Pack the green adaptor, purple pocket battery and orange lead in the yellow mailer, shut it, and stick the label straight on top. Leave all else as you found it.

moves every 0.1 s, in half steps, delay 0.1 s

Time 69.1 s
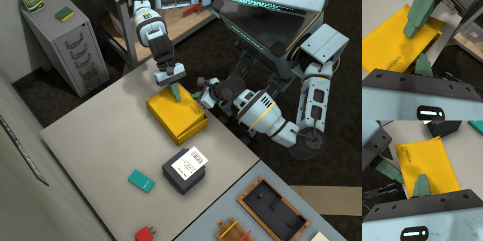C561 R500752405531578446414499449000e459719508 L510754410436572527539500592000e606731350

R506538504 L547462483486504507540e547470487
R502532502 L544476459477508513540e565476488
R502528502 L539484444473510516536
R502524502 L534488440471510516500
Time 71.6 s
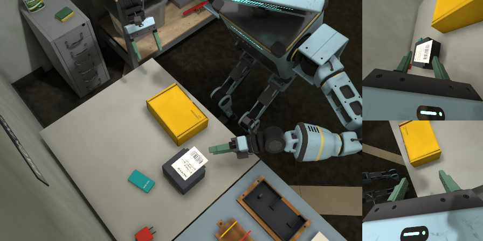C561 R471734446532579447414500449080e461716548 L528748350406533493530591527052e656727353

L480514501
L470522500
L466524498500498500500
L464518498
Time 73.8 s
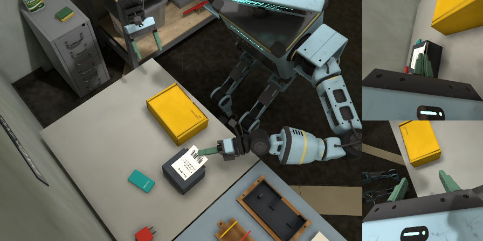C561 R471734446532579447414500449080e461716548 L517753350406533493530591527000e645733350

L496430498e496460494
L496420506
L493422518502502498500
L483452555504504494500
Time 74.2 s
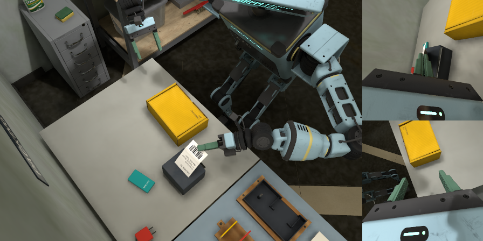C561 R471734446532579447414500449080e461716548 L516738350406533492530591527000e644725349

L473486588507504492500
L468502602509504489500
L468504604507504490500e431498492
L468502604507504490500e426492495
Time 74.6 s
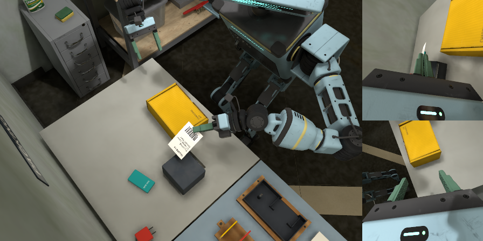C561 R471734446532579447414500449080e461716548 L511733366408539497536588531000e635724347

L468502602509504489500
L468502602509504489500
L470502600507504490500
L475500586505504492500
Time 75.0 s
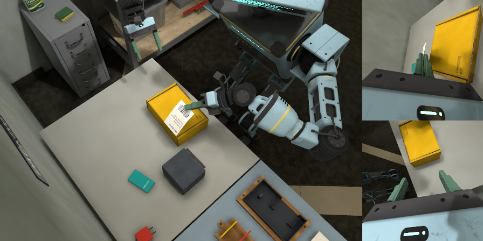C561 R471734446532579447414500449080e461716548 L504733388411546502544583535000e617723347

L482502563506504494500e445490511
R500500500 L492502533
L498500508
L500500500
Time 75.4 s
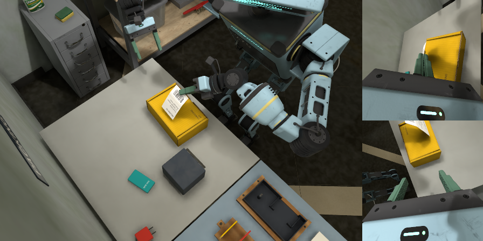C561 R470734446532579447414500449080e461716548 L500734403414550506549579537000e604722349

hold
L498502500
L492518496
L488534495
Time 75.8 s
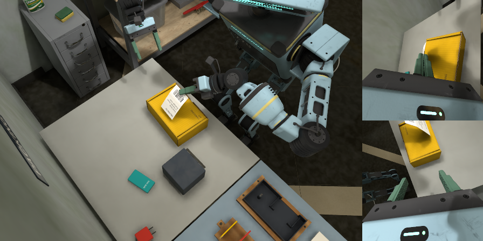C561 R470734446532579447414500449080e461716548 L500734403414550506549579537000e604722349

L496538498
L506536506
L515532513
L517534515
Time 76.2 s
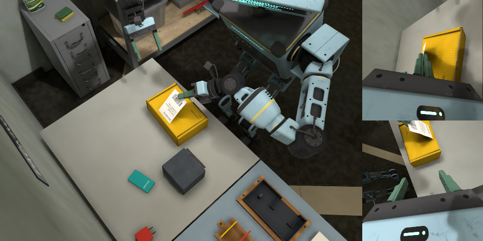C561 R470734446532579447414500449080e461716548 L499741402414550506549579537000e604727350

L515534513
L513534509
L510534505e506514502
L506528506500500500514
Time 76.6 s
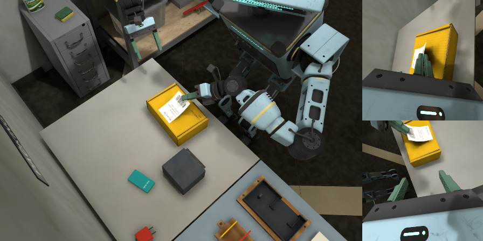C561 R470734446532579447414500449080e461716548 L502749405414550506548579537000e605733350

L502516504
hold
L500500500
L502498502
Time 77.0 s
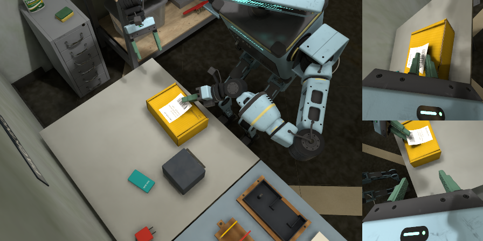C561 R470734446532579447414500449080e461716548 L503753406414550506548579537014e606734350

L510494507
L519488515
L525484518
L525482518
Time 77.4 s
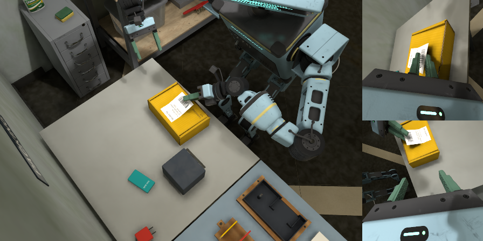C561 R470734446532579447414500449080e461716548 L505751407414550506548579537014e606734350

L521480517
L517478513
L508486507
hold
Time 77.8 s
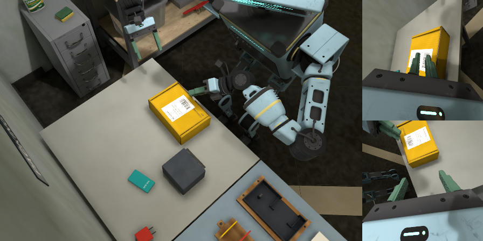C561 R470734446532579447414500449080e461716548 L510747411413550506548579537014e607732350

L500500500
hold
L498502498500500498486
L490502495506498494500
L477504489511496487500
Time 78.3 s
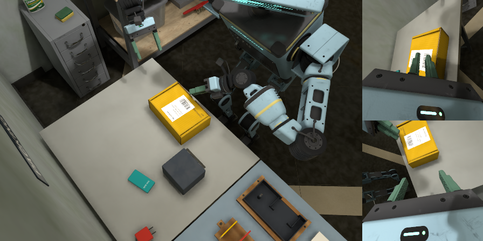C561 R470734446532579447414500449080e461716548 L510747411414550506549579537013e606732350

L467508484515496481500
L463510482517496477500e472478506
L469518486515496481500e478486505
L479530491509498487500
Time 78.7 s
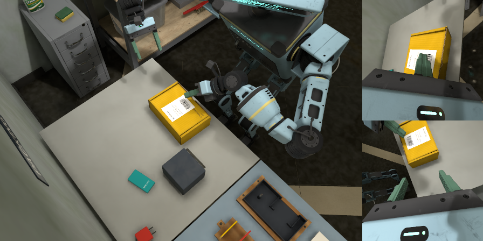C561 R470734446532579447414500449080e461716548 L504748408421561510557567547000e602729351

L492536496
L500534500502500500500
L502522500
hold
